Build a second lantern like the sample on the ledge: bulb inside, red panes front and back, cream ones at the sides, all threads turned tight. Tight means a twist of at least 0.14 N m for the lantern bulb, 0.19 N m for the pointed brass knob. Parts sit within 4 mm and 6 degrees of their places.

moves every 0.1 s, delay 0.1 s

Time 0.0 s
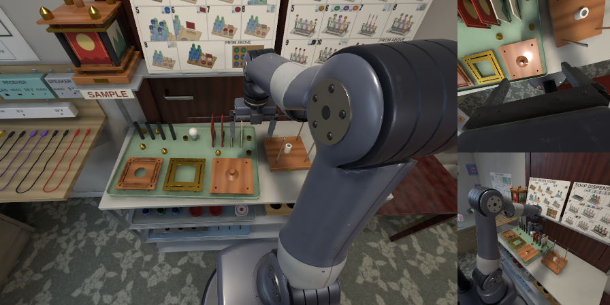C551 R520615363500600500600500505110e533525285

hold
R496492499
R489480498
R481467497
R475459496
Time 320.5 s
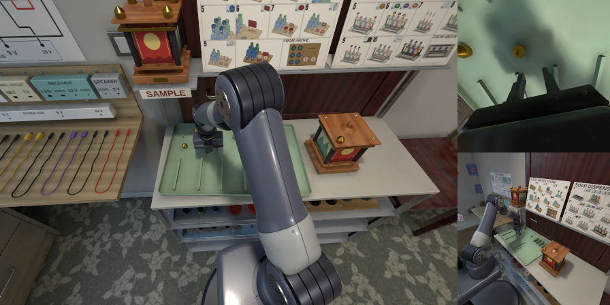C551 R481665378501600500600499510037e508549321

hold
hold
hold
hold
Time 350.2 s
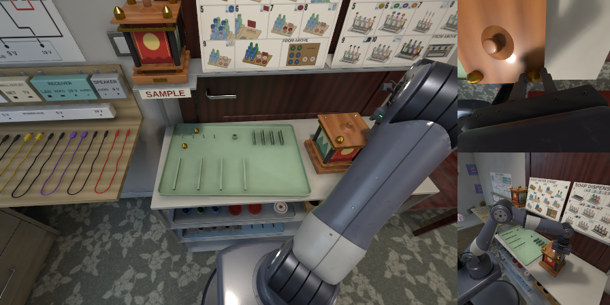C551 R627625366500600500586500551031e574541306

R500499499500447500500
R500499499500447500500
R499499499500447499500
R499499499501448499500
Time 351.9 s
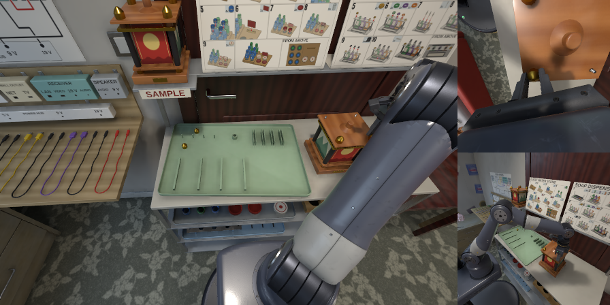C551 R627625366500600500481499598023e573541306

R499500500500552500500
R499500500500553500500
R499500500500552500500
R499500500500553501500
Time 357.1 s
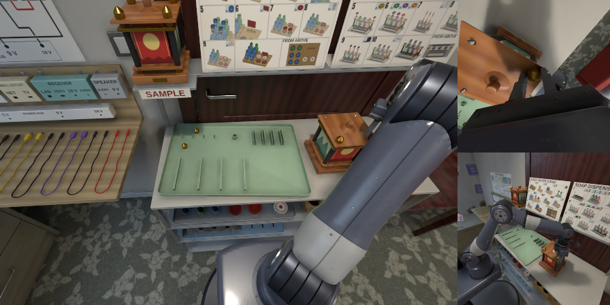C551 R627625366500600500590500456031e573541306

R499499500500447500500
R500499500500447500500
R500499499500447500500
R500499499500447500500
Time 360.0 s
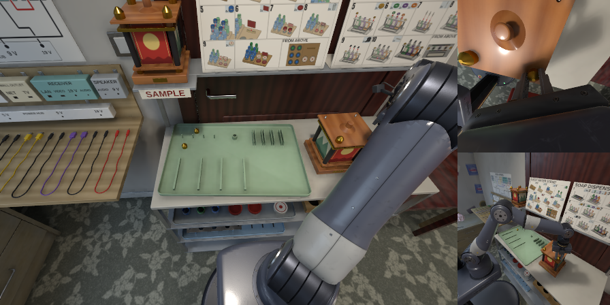C551 R627625366500600500589500545023e573541306

R500500500500555500500
R500500500500555500500
R500500500501555500500
R500500500501555500500
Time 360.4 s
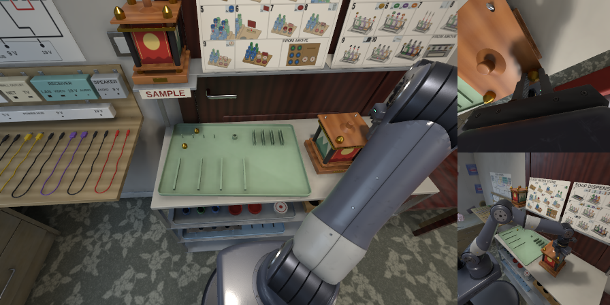C551 R627625366500600500594500466023e573541306

R500500500500554501500
R500500500500554501500
R500500500501555500500
R500500500501554500500
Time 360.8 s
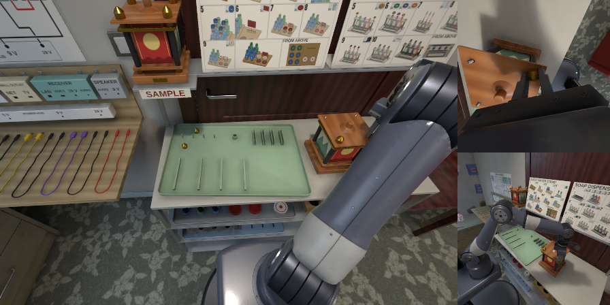C551 R627625366500600500540500409023e574541306

R500500500500554500500
R500500500500555500500
R500499500501556500500
R500499500501543500500
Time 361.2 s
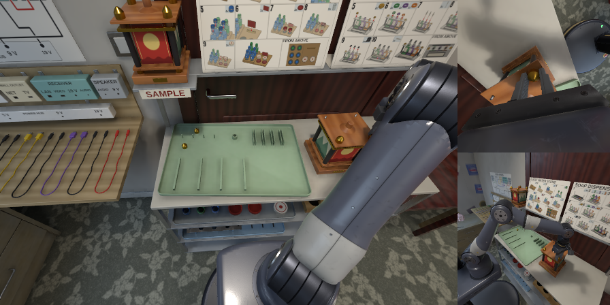C551 R627625366500600500462500408025e573541306

R499499500500521501500
hold
hold
R500499500500520500500
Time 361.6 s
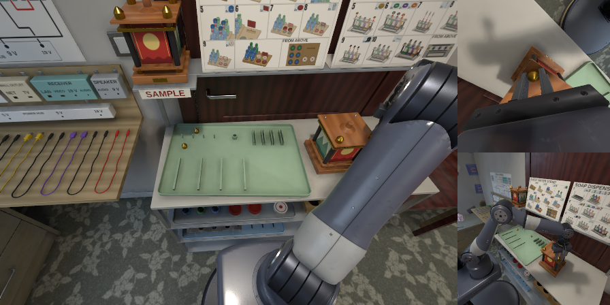C551 R627625366499600500446500416023e574541306

R500499500500539500500
R500499500501546500500
R500500500500544500500
R500500500500528500500
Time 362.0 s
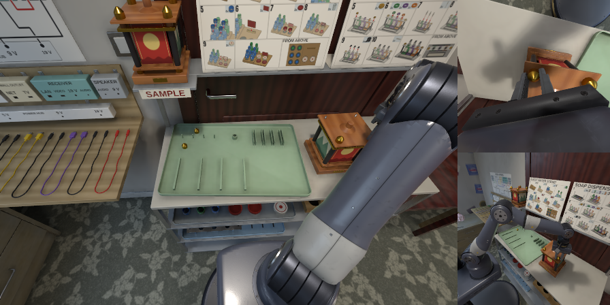C551 R627625366499600500407499462025e574541306

hold
R500499499500502500500
hold
hold
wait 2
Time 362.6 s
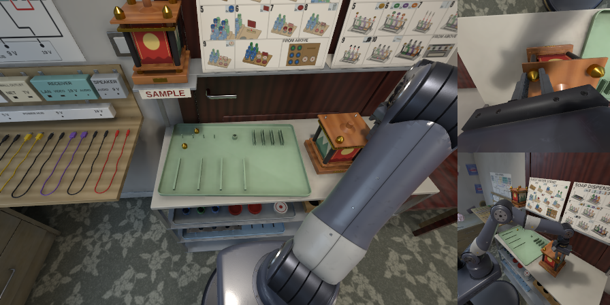C551 R627625366499600500404500471024e574541306

R500499499500507500500
R500499499500513500500
R500499500500510500500
hold
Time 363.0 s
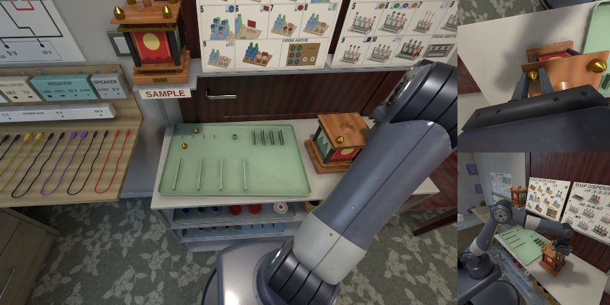C551 R627625366499600500402499482023e574541306

hold
R500500500500523500500
R500500500500541500500
R500499499500531500500
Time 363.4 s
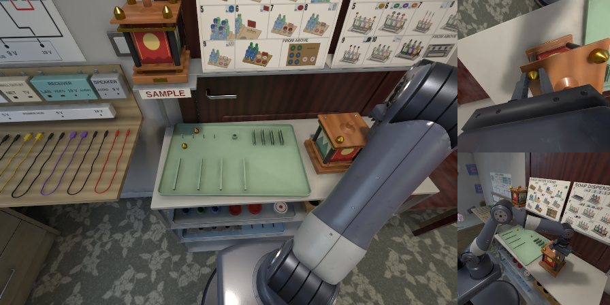C551 R627625367500600500401500512025e574541306

R500499499500512500500
hold
hold
R500499499500501500510
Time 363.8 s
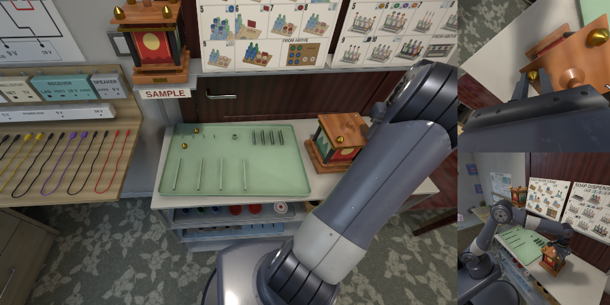C551 R627625366500600500402500522024e574541306

hold
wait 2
R499500500
hold
hold
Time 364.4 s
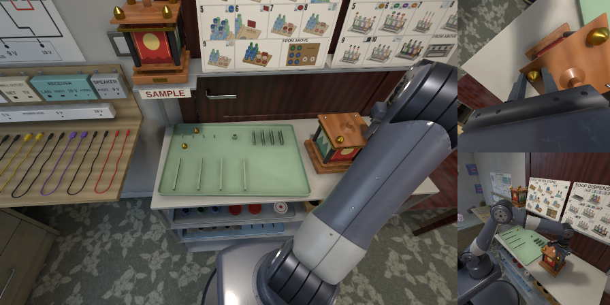C551 R627625366500600500403500523034e574541306

hold
R500499499500483500503
R500499499500466500500
R499500499500461500500
R499500499500461500500
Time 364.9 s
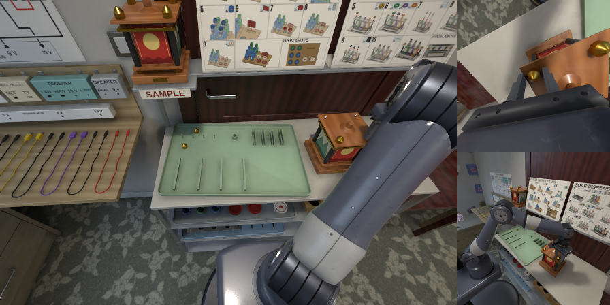C551 R627625366499600500400499491037e574541306

R500499499500460500500
R500497499500463500500
R498487500500476500500
R494475500500490499500
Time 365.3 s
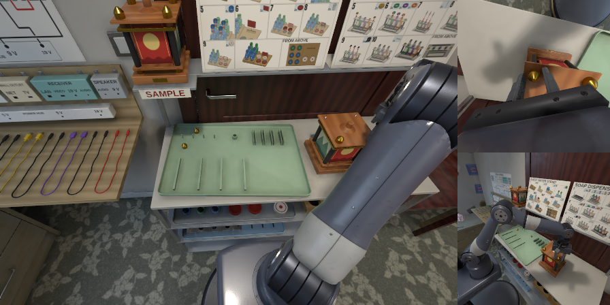C551 R627624366499600500420499440037e573541306

R480473501500492499500
R464479502499487499500
R455486502498483499500
R452492502498482499500
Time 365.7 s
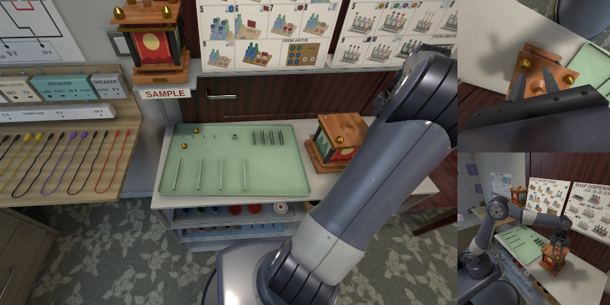C551 R617614367501600499431500427037e564535302

R451498503499482498500
R450502504499481498500
R450507503499481499500
R451511503499482499500
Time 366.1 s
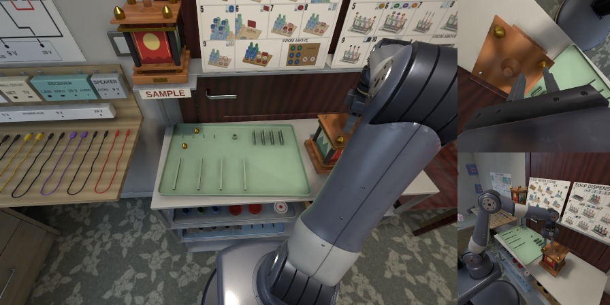C551 R596614369505600498454500411037e554531299

R451514504499482498500
R452516504500481498500
R452517504500481499500
R451517504500482499500
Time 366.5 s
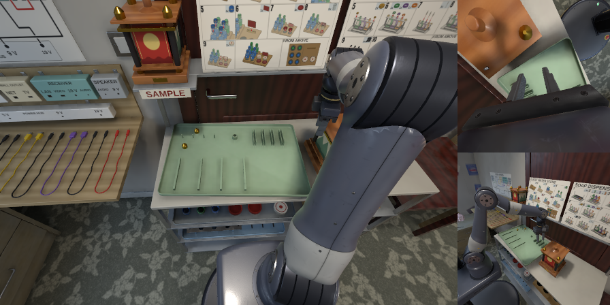C551 R574621371508600499481500402037e546529298

R451517504500482498500
R451517504500481498500
R452517504500481498500
R452517504500482499500
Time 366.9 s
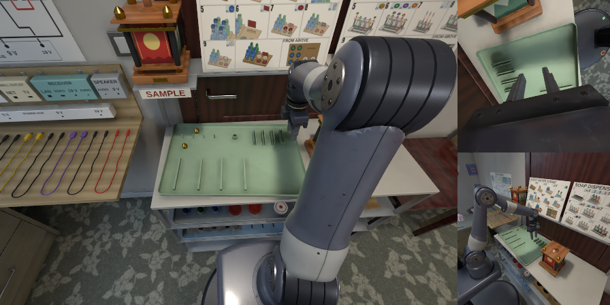C551 R553628374512599501509500400037e539529300

R452517504501482499500
R451518504501481499500
R452517504501481499500
R452517505501482498500
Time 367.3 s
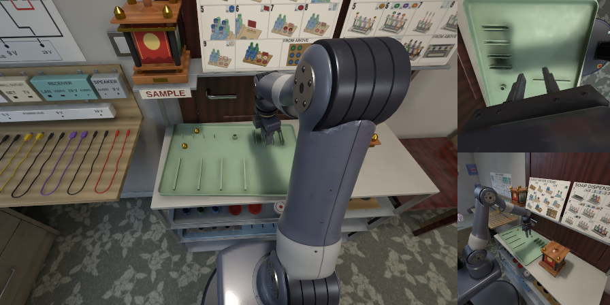C551 R532636376514599505536500407037e531531304

R451516505501482498500
R451517505501481499500
R451517504501481499500
R451517504502481499500
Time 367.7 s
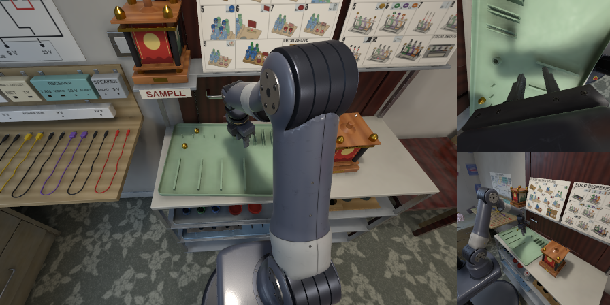C551 R511644378515598510561499421037e521535309

R452516505502482500500
R451517505502482500500
R451517505502482499500
R451517504502481499500
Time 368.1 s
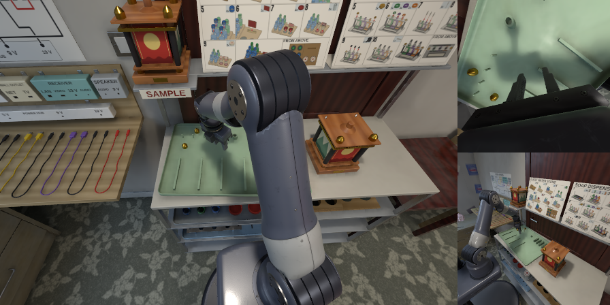C551 R489652381513598516580500440037e510542313

R451516504502481500500
R451516504502482500500
R451517505502482500500
R453516505502482500500
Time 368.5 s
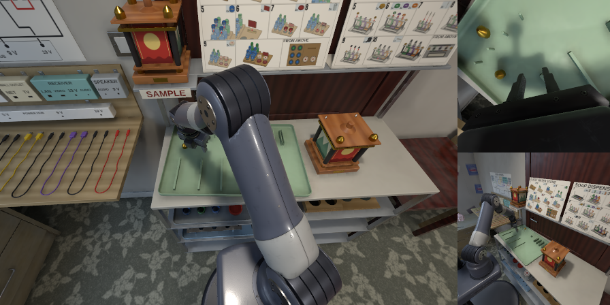C551 R467659383509597522594499465037e498550317

R461513503502485500500
R472509502501489500500
R486504501501494500500
R496501500
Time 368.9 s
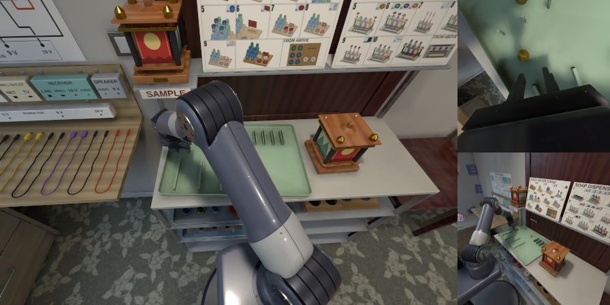C551 R452665385505597525599499484037e491556318

hold
R501499499500500501500
hold
hold
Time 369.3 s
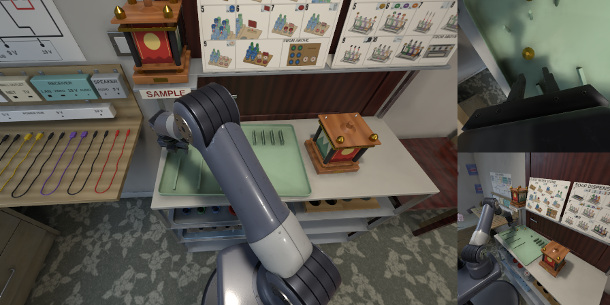C551 R451665385504597526599500485037e492556318

hold
hold
R502498500
R503498500
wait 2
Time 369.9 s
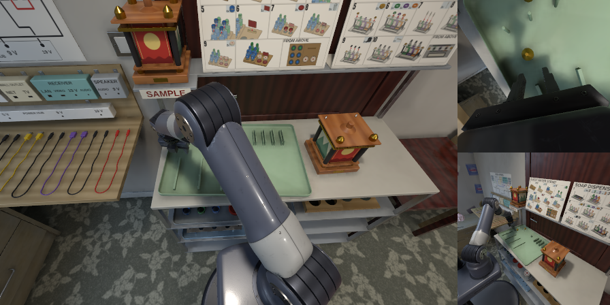C551 R452665385504597526599500485037e492556318

hold
R502502508
R504505517
R505506521
R504505520
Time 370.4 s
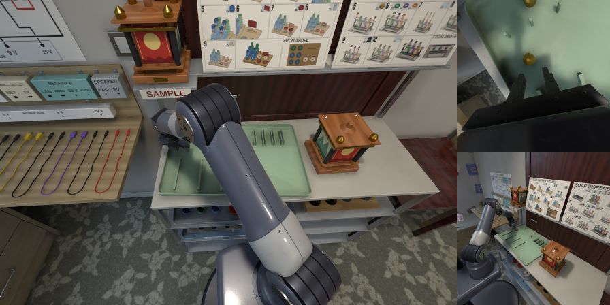C551 R453666390504597525599499485037e492559322

R503504517
R503503513
R502501506
hold
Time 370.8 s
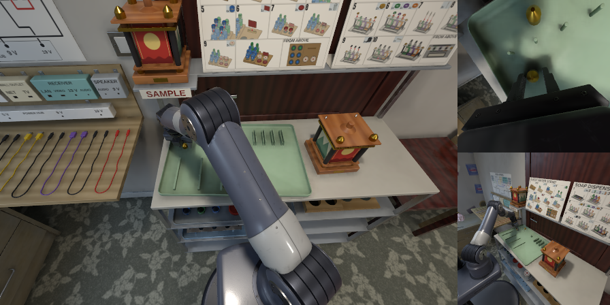C551 R454668397504597525599500485037e492563325

R501499499
hold
R501499499500500500463
hold
hold
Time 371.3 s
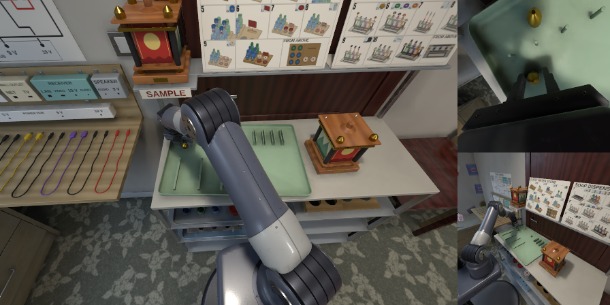C551 R454668397504597525599500485031e492563325

hold
hold
hold
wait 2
R509498498
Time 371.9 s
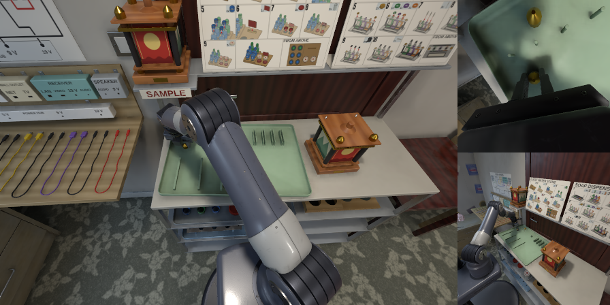C551 R454668397504597525599500485024e492563325

R517497496
R523496494
R525497494
R526496494
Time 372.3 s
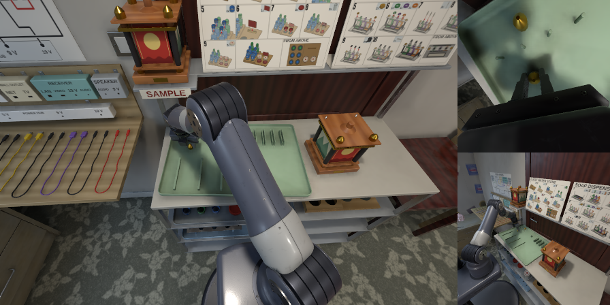C551 R463667395504597526599500485024e497558324

R526496494
R526496493
R526496493
R522497494
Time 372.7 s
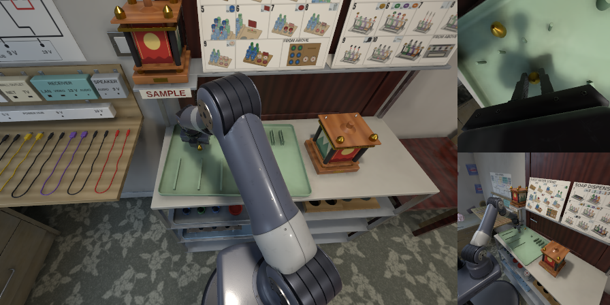C551 R474666392504597526599500485024e503553322

R518497496
R520498497
R524498498
R528498499
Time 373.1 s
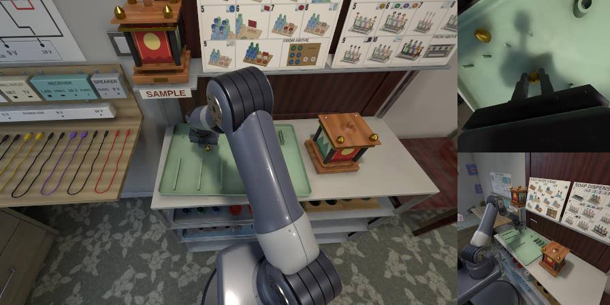C551 R482666391504597526599500485024e507550322

R531498499
R532498499
R533498498
R532498498
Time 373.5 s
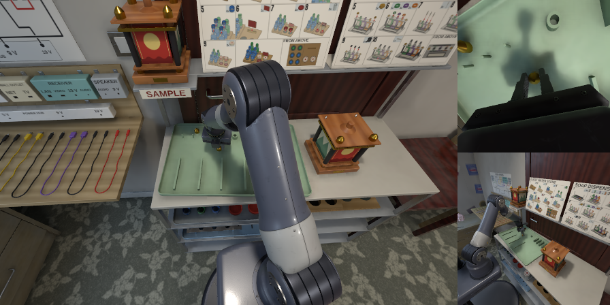C551 R496665391504597525599500485024e514547322

R532498498
R532498499
R533498499
R532499498
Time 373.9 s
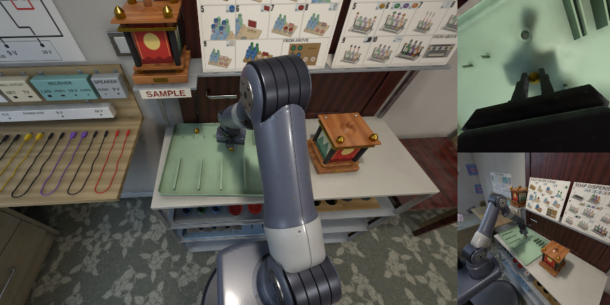C551 R509665390504597525599500485024e521544321

R532498499
R532498499
R532498498
R532498498
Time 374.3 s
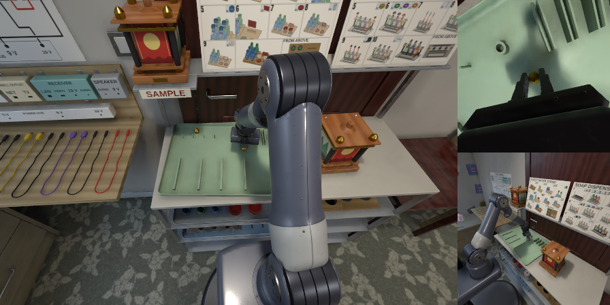C551 R523664390504597525599500485024e528543321

R532498499
R532499499
R531499498
R532498498
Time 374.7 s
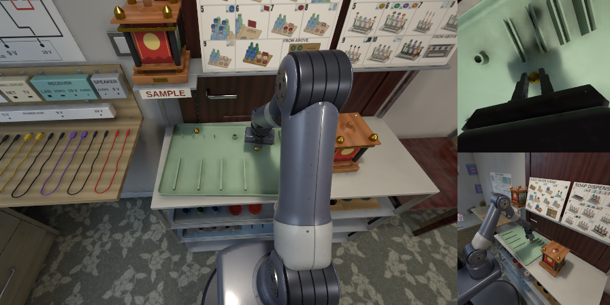C551 R536664389504597525599500485024e535542321

R532498499
R532498499
R532498498
R532498498
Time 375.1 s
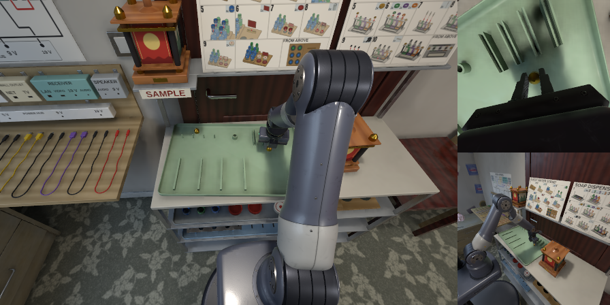C551 R550664389504597525599500485024e542542320

R531498499
R532499499
R531499499
R527498498
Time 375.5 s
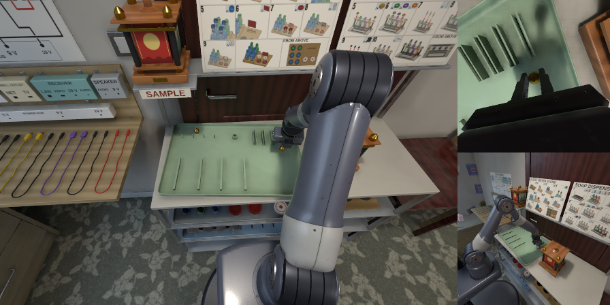C551 R564663388504597525599500485024e549542320

R521496498500499499500
R514486500500495499500
R509473501500491500500
R507459502500486500500
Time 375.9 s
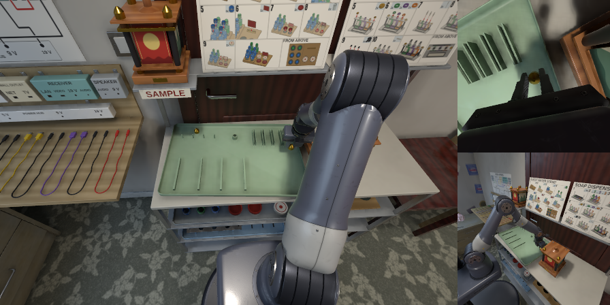C551 R570657388502597526600500492024e552540316

R507451502500483500500
R508447502500482500500
R508448501500482500500
R509450501500482500500
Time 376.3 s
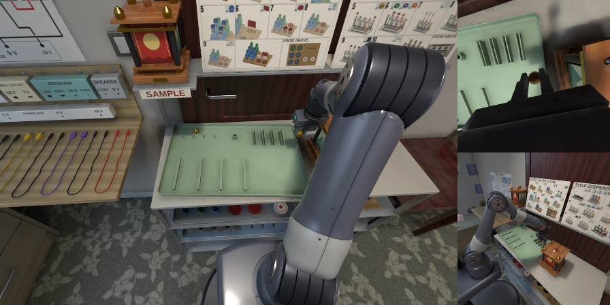C551 R574636390496597526598499518024e552534307

R509451502500481500500
R509458502500482500500
R508466502499482500500
R509475502500482500500
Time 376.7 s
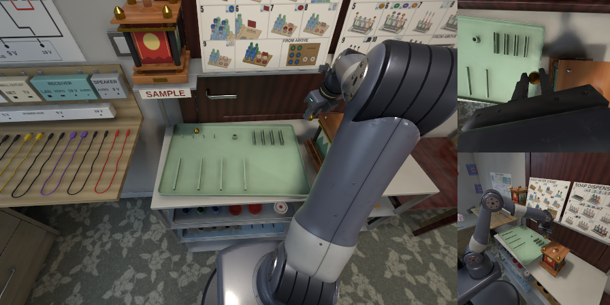C551 R578617391489597523589500545024e553533303

R509484502500482500500
R509492502500482500500
R509498502500482500500
R509501501500482500500
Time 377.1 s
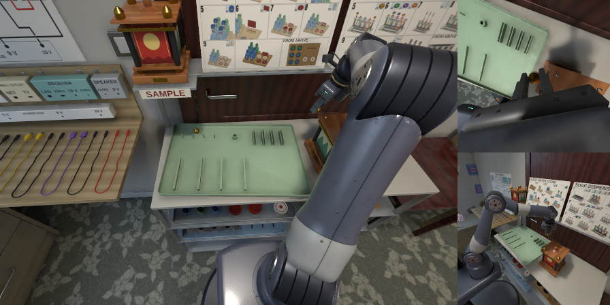C551 R581613392483597519574500568024e556535306

R508502501500482500500
R509502501500482500500
R509502501500481500500
R509502501500481500500
